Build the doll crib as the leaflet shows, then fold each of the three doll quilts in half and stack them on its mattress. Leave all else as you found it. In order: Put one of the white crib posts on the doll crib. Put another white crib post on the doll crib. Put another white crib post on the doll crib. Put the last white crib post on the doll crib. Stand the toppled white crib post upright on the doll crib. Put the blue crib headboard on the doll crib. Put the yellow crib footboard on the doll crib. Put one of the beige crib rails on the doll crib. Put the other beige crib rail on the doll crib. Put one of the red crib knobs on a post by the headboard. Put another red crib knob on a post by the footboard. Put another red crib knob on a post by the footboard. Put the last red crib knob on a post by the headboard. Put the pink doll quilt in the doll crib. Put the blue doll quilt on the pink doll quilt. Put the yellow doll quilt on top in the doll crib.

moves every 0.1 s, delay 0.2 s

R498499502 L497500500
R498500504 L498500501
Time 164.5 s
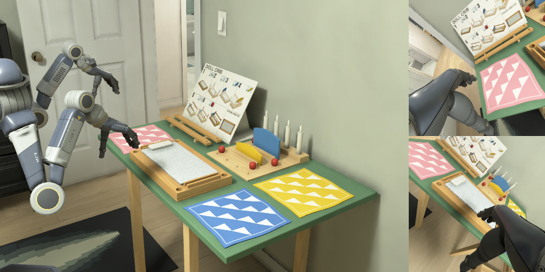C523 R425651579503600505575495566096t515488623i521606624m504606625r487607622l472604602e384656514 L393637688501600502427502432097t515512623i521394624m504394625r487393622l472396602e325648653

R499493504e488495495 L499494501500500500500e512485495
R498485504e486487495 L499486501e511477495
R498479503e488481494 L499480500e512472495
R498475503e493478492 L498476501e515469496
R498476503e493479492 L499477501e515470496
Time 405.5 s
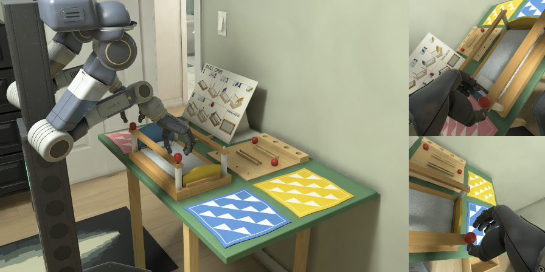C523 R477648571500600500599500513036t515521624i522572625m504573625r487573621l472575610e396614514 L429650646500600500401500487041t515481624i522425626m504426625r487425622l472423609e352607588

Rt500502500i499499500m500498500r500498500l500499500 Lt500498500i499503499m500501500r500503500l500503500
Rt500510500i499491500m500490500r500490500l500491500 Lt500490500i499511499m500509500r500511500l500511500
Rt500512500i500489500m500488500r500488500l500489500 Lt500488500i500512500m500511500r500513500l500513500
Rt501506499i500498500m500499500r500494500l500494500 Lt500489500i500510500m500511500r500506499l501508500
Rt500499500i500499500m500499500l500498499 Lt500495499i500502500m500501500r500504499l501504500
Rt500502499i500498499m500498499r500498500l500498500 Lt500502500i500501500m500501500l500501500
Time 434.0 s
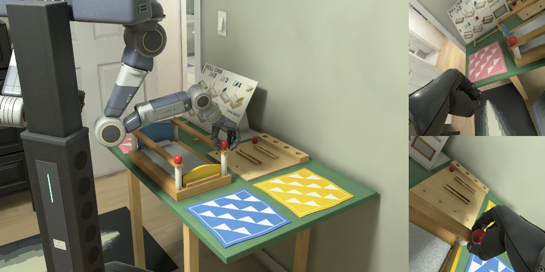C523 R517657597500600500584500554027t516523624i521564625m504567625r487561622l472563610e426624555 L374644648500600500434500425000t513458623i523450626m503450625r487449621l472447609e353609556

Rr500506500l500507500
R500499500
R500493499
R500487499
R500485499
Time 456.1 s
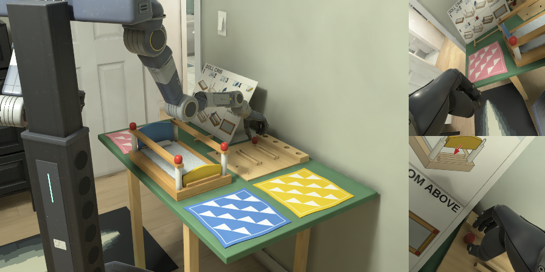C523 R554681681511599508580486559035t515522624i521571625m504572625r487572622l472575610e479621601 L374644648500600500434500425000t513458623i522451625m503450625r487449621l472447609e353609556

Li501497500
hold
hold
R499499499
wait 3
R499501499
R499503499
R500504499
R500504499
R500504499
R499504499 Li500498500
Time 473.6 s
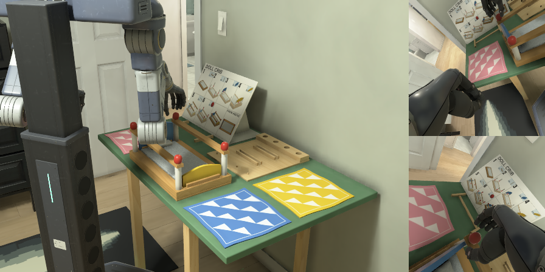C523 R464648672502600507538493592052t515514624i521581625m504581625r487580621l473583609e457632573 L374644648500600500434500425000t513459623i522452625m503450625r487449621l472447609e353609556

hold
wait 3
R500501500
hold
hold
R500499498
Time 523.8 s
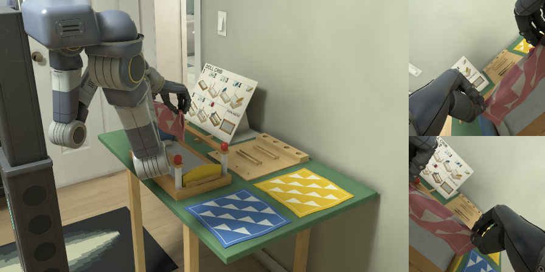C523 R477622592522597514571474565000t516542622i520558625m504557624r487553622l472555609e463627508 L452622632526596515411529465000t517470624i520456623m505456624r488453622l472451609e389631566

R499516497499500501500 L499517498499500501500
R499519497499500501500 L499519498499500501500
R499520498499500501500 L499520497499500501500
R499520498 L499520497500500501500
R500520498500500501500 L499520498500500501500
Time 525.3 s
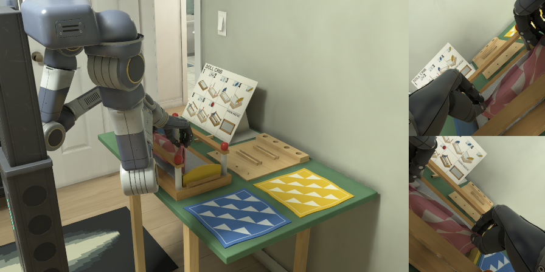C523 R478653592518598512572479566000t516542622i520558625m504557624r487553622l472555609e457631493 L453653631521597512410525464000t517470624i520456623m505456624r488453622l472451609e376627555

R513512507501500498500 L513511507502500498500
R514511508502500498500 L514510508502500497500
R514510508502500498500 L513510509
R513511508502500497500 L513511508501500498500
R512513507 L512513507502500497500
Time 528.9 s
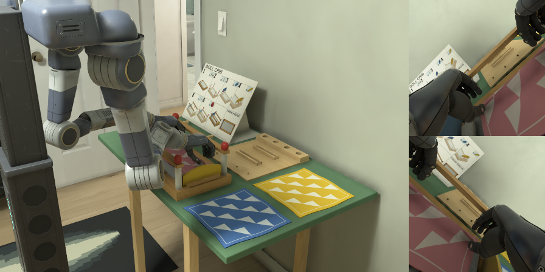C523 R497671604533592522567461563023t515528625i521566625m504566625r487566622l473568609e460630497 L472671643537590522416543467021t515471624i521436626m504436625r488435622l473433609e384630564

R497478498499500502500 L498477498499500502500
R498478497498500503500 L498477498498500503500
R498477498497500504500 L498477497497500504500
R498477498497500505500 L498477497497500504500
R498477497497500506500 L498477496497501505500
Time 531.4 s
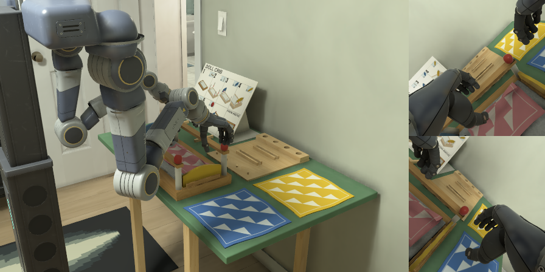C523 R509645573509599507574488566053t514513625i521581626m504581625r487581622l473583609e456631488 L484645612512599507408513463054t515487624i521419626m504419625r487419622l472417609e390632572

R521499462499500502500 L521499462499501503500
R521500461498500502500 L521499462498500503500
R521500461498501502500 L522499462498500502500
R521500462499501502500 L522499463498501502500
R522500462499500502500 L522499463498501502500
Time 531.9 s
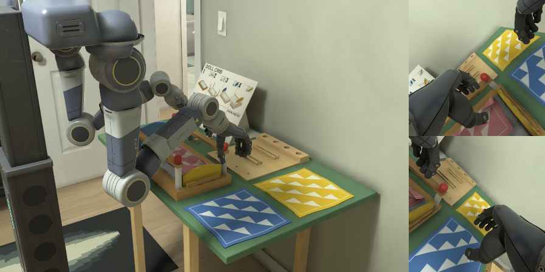C523 R521645551505600504575493566053t514513625i521581626m504581625r487581622l473583609e450632484 L497645591507600504407508463054t515487624i521419626m504419626r487419622l472417609e398632576

R521500462498500502500 L521500463498500503500
R521502463498500502500 L521503463499500503500
R519511465498500502500 L519511466499500502500
R516521470499501502500 L516521471498500502500
R510531481 L510532482
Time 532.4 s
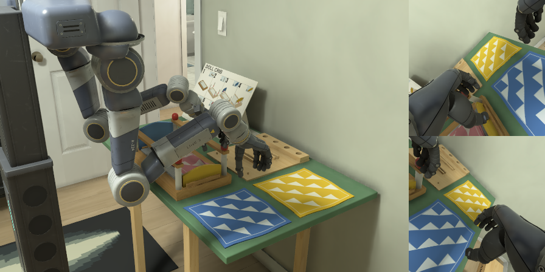C523 R533647530501600502575498566053t514513625i521581626m504581625r487581622l473583609e451632485 L509646570502600501407502464054t515487624i521419626m504419625r487419622l472417609e413629577

R504539490 L504539491
R501542497 L499543498
R499542500 L498542500
R498541501 L498540501
R498537501 L499536501
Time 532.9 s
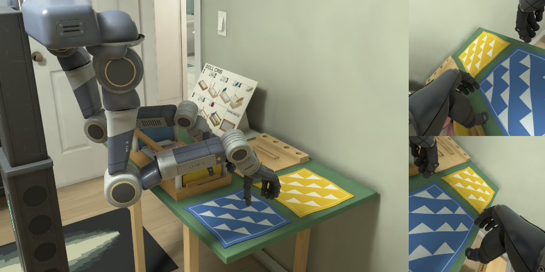C523 R538667522500600501576500565053t514513625i521581626m504581625r487581622l473583609e447632485 L513666563500600500407500464054t515487624i521419626m504419625r487419622l472417609e414629576

R498530501 L499530500
R498522501 L499523500
R499514500 L499514500
R499508500 L499507500
R499503500 L499503500
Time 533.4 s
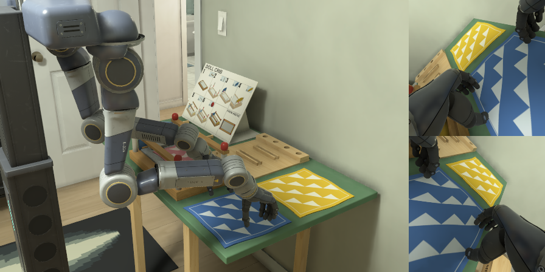C523 R537684522500600501576500565053t514513625i521581626m504581625r487581622l473583609e445632484 L513683563500600500407500464054t515487624i521419626m504419625r487419622l472417609e412629576

hold
hold
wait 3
R499499501 L498499502
hold
hold
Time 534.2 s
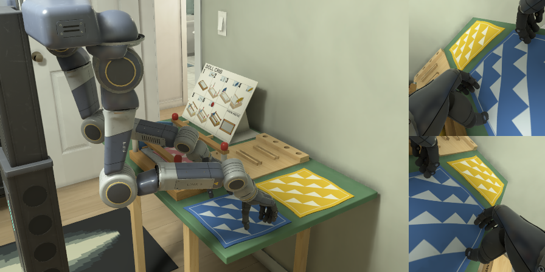C523 R537686522500600501576500565053t514513625i521581626m504581625r487581622l473583609e444632484 L513685563500600500407500464054t515487624i521419626m504419625r487419622l472417609e412629576

hold
R499501500 L500502500
R500504500499500500500 L500505499500501500500
R500505499 L500506499
R499505499 L500506499
R499505499500499500500 L500506499
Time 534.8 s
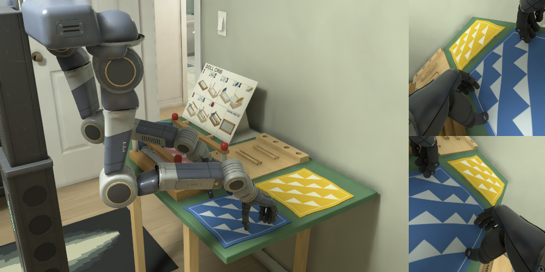C523 R537686523500600500576500565053t514513625i521581626m504581625r487581622l473583609e445632484 L513686564500600500407500464054t515487624i521419626m504419625r487419622l472417609e412629576

R500505499 L500506499
hold
R499500500
hold
hold
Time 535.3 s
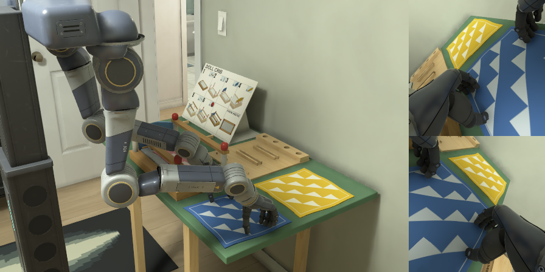C523 R538689522500600500575500566053t514513625i521581626m504581625r487581622l473583609e445632484 L514689563500600500406500465054t515487624i521419626m504419625r487419622l472417609e413629576

hold
R499501500 L499502500
R499502500 L499503500
R499502500 L499503500
R499503500 L499503500
R499503500 L499504500
R499503500 Lm500499500
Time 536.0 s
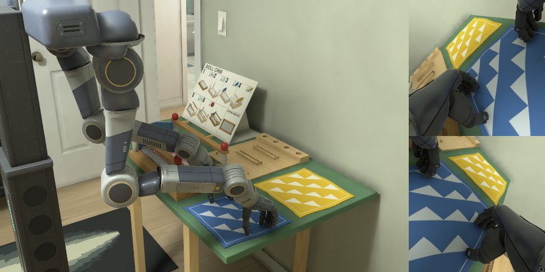C523 R538690522500600500575500566053t514513625i521581626m504581625r487581622l473583609e445632484 L513690563500600500406500465054t515487624i521419626m504420625r487419622l472417609e413629576

R499504500t501501500m500501500
hold
L499504500
Lt501499500m500498501
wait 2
Rm500502501 Lm501498501
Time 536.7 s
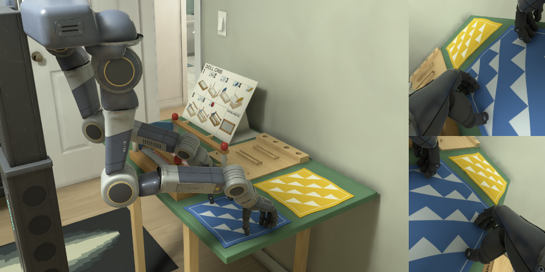C523 R538690522500600500575500566053t514512625i521581625m504580625r487581622l473583609e446632484 L514691563501600500407501465054t515488624i521420625m504420625r487419622l472417609e414629576

Rt501502500 Li501499500
Rm499502501 Lm501497501
Lt501498501
Rt501505500i500496500m500497501r500496500l500497500 Lt500495500i500504500m500503500r500504500l500503500
Rt501512500i500490500m500496500r500489500l500490500 Lt500489500i500510500m500504500r500511500l500510500
Ri500495500m500495500r500495500 Li499505500m500505500r500505500
Rt501500500i500495500m500495500r500494500l500496500 L498503500t501500500i500505500m500505500r500505500l500504500
Ri500495500m500495500l500498500 Lt501501500i500506500m500505500r500503500l500502500
Rm500495500 Lm500505500
Rm500495500 Lt501498500i500502500m499500500r500503500l500503500
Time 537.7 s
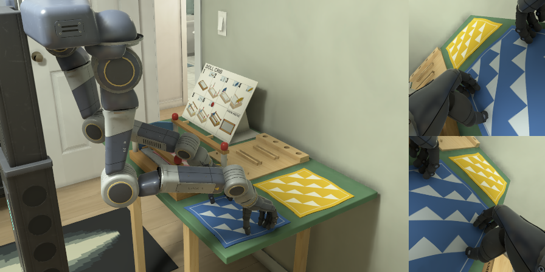C523 R538690522500600500575500566047t515514625i521575626m504577625r487574622l473574609e446632484 L514690563500600500406500465047t514485625i521424626m504424625r487426622l472426609e414629576

R497505498t500507499i500496499m500499499r500497500l500496500 L497504500t501487499i499506499m500501500r500503500l500503500
Rt501517498i500492498m500497499 Lt502478497i499510498m500503499
Rt502525496i499487497m500494499r500497500 Lt502473494i499514496m500506498r500502500l500502500
Rt502525495i499486497m500494499r500498500l500498500 Lt502475494i500513497m500507498r500504500l500504500
Rt502524495i500490498m500494499r500497500l500497500 L500503501t501485496m500507499r500505500l500505500
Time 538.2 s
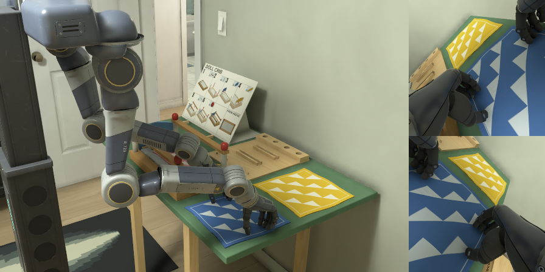C523 R538690523501600501575499566043t515515624i521572625m504573625r487569622l473570609e446632484 L514691563501600500406500465039t515482625i521430625m504428625r488431622l472429609e413629576

Ri500494499m500493499r500495500l500495500 L499503500t500500501i500502501r500505500l500505500
Rt500500501i500498501r500494500l500494500 Lt499506503i500499502m500503501r500505500l500505500
Rt499494502i500500501m500497501r500495500l500495500 Lt499508503m500502501r500504500l500504500
Rt499493503i500501501m500497501r500496500l500496500 Lt499506502i500498501m500503501r500504500l500504500
Rt499493502m500496501r500496500l500497500 Lt500504502r500503500
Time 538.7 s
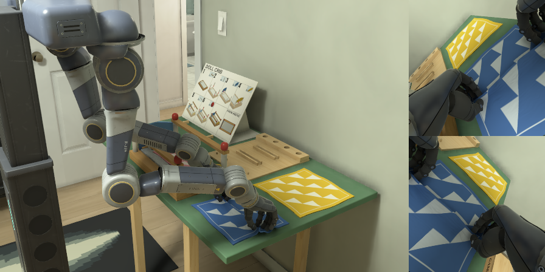C523 R538691523501600500575499566007t517539620i521557623m504567624r487563622l472565610e446632484 L514691563501600500406501465009t516462621i521442623m504434624r488438622l472436610e414629576

Rt499495502i500501501 Lt500503501i500498501l501502500
Rt500496501l500498500 Lt500503501r500502500l501502500
Rt500497501r500499500
Rt500499500i500499500m500496500r500498500l500498500 Lt500501500i501500500m500504500
Rt501507498i500495499m500494499 Lt501494498i500504499m500506499
R496505497t501515495i500491497m500492498 L495505499t501486495i500508497m501508498
R495505497t502518494i500491496m500491497 L494505499t502482494i499509497m501509498
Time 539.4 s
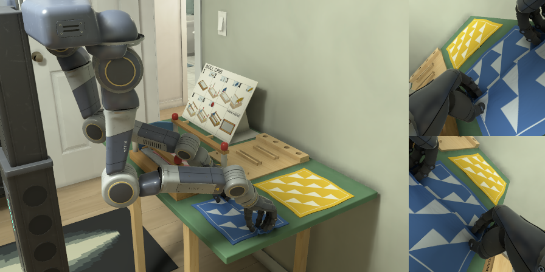C523 R538691523501600501575499566016t515531623i521558625m504566625r487557622l472559610e446632484 L514691563501600500406501465016t515468623i521441625m504435625r488443622l473441610e414629576

R495504497498500502500i500493498m500491498r500499500l500499500 L494505499r500501500l500501500
R495504497i499492497 L494505499500500502500i500506498
R496504498m500494499r500498500l500498500 L493506498t501490496i500508498m500508498r500502500l500502500
Rt501512496i499489496m500496499r500497500l500497500 L494505499499500502500t501489496m500506499r500502500l500502500
R497504498 L494505499t501489496i499510497m500504499r500502500l500503500
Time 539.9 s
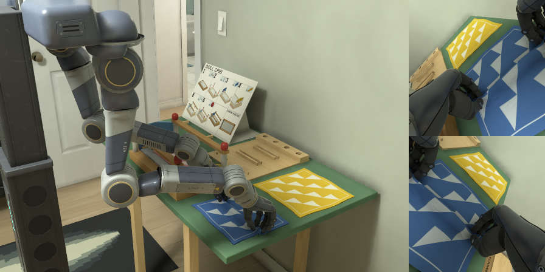C523 R538691522500600499575500566001t516540621i521555624m504557623r487555622l472557610e446632484 L514691563501600500406501465002t516459621i521445624m504440624r488444622l473442610e413629576

Lt501489496i499511496m500503499r500503500
R497505498t501513495i499488496m501496499r500498500l500498500 L495506499t501489496i499512496l500502500
Lt501488495m500504499
Ri499487496 Li500513496r500501500l500501500
R497505498t501514495m500496499 Lr500501500l500501500
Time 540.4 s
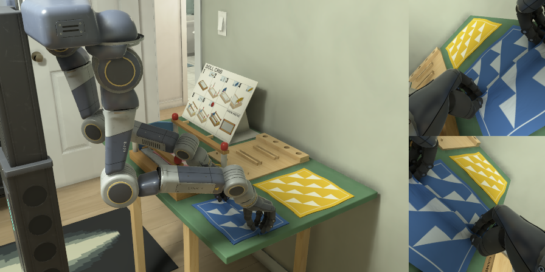C523 R538691522500600500575500566000t516541621i521555625m504556624r487552622l472554610e445632484 L513691563501600500406500465000t516457621i520443625m504445623r488448622l473446610e413629576

Ri500487495r500499500l500499500 Lt501487495i500514495m500504499l500502500
Rt501515495i500486495m500495499 L495506499r500502500
R497505498t501516494r500498500l500498500 Lm500504499
L495506498500500502500t501486494i498514495m500505498l500501500
Rt501517493i498485494m500494497r500498499l500498500
R496502499 L496503498i499515495
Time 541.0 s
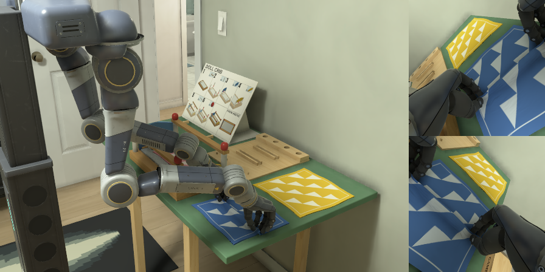C523 R538690522500600499575500566000t517540622i522554626m504555625r487550622l472552610e445632484 L513691563501600500406500465000t517457622i522444625m504446624r487450622l472448610e413629576

R496498499 L495498499t501485494r500501500l500501500
R497490500 L496491500
R498482500 L498483500t501484494m501504499
R499475500 L499475500i498514494r500501500l500501500
R499471500 L499471500t501484493i497515494m501505498
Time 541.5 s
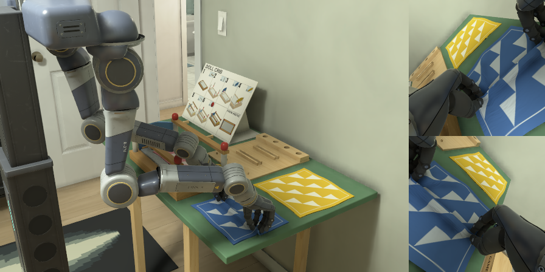C523 R537689522499600499575501566000t517540622i522554626m504554624r487548621l472550610e445632484 L512689563499600500406499465000t516457622i522445626m504448624r487451622l472449610e412630576

R499470500 L499469500r500501500l500501500
R499470500 L499469500
R499469499 L499470499i500516494
R498469499 L499470499t502484493
R498469499 L498470499501500499500
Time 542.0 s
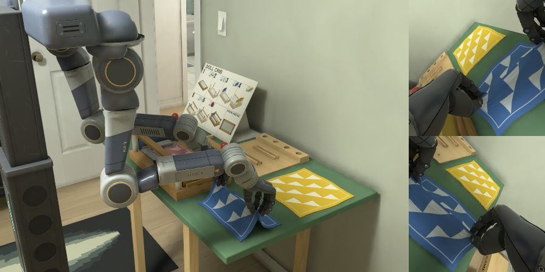C523 R537673522499600499575501566000t517540622i522554626m504554624r487548621l472550610e445632484 L512673562499600500406499465000t515457622i520445626m504448624r487452622l472450610e412629576

R498469499501500499500 L497470499501500498500t501483493
R497470499502500497500 L496469498502500497500
R496470498502500496500 L496469497502500497500m500505498
R496473498502500497500 L496473497502500497500
R497477498502500497500 L496477498502499497500
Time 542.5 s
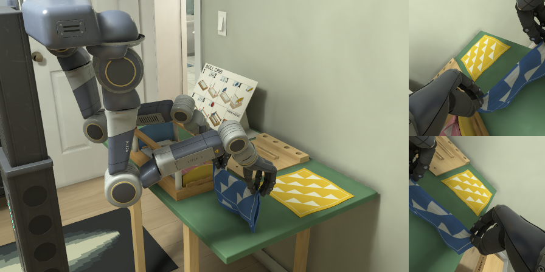C523 R536656521502600500575498566000t517540622i522554626m504554624r487548621l472550610e447632485 L511657562502600501407502465000t517457623i522445626m505448624r487453622l472451610e414629576

R497482499502499497500 L497482499502499497500i497516494
R497487499501499498500 L497487499502500498500
R498492499501500499500 L498492499m500505498
L499497500500500499500t502482492i499517493
hold
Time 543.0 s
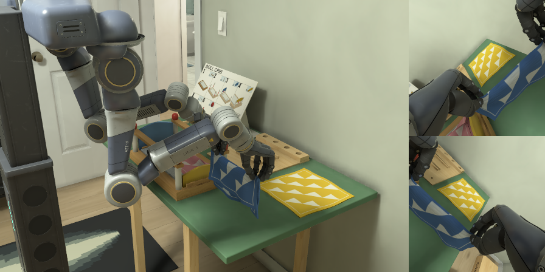C523 R535645521508600504574492566000t517540622i522554626m504554624r487548621l472550610e447632485 L510645561507600505407509464000t516457623i520445627m504449624r487453622l472451610e415629576

Lm501505498
hold
L498500500
hold
hold
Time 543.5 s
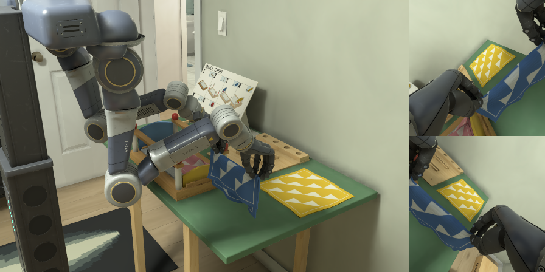C523 R535644520508600504575491566000t517540622i522554626m504554624r487548621l472550610e448632485 L510644561508600505407509464000t515458623i519446626m504450625r487453622l472451610e415629576

hold
hold
hold
hold
hold
